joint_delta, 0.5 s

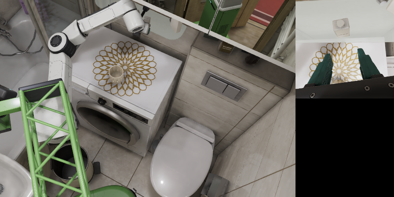R joints 7 94 69 83 -66 -91 130, 762 -469 1159, 42 -33 -85, -58 -81 2, 54. Torso joints 416. Camera -109 -149 2324, 39 -18 -90, -30 -95 6

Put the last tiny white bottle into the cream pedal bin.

R517513501469511507519500
